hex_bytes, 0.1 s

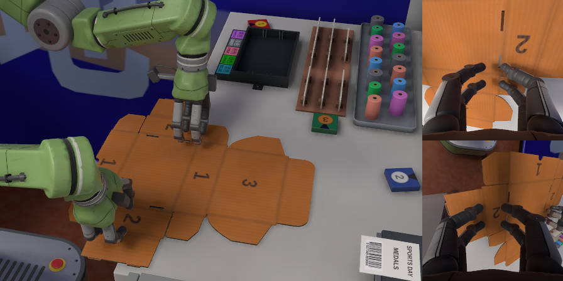R -174 760 720, 11 88 47, 20 -48 85, 31, tips 19 -24 147, 18 23 147, -18 23 147, -18 -23 147. L -46 769 964, -3 99 -15, 22 15 96, 26, tips 19 21 147, 18 -20 147, -18 -20 147, -18 20 147. Base. Camera 805, 0 63 77, 100 1 0

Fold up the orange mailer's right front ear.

8EB7FD7FF7D7801800C1880080080080080080080080080080080080083C78A81C75880C7FDCBD800800800800800800800800800800800800800800800
